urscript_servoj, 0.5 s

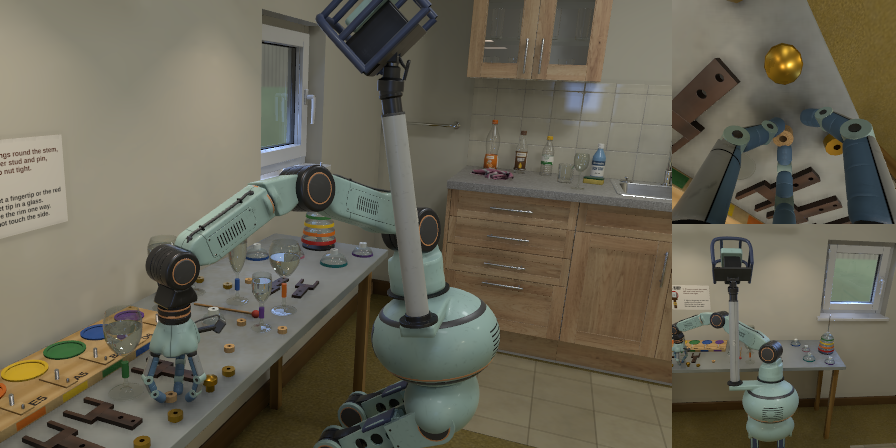R joints -65 57 53 -11 66 -46, 256 610 20, 0 0 -100, -44 90 0, 28, tips 0 -8 147, 25 14 147, -25 15 147. Torso joints 154. Base. Camera -364 1422 611, 34 -91 -24, -93 -36 4
servoj([-1.1381, 0.9980, 0.9227, -0.1967, 1.1495, -0.8099])
rq_move(205)
set_thumb([0.000, -0.008, 0.147])
set_index([0.025, 0.014, 0.147])
set_middle([-0.025, 0.015, 0.147])
set_torso([0.154])
set_base([0.000, 0.000, 0.0000])

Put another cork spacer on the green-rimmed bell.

servoj([-1.1107, 0.7629, 1.1759, -0.1871, 1.1256, -0.6694])
rq_move(232)
set_thumb([0.000, -0.002, 0.145])
set_middle([-0.018, 0.009, 0.144])
